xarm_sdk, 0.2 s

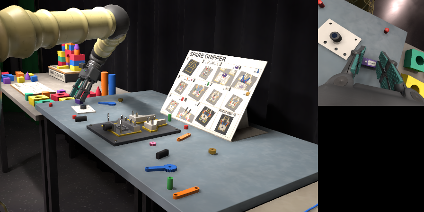R 640 330 40, -56 -3 -83, -5 100 0, 39. Base. Camera -122 -1125 408, 63 73 -25, 76 -65 2
arm.set_servo_cartesian([639.7, 329.5, 39.7, 180.0, -34.0, -177.0])
arm.set_gripper_position(296)
base.move(0.0, 0.0, 0.0)

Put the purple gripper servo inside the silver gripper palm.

arm.set_servo_cartesian([639.9, 329.7, 39.1, 180.0, -34.0, -177.0])
arm.set_gripper_position(0)
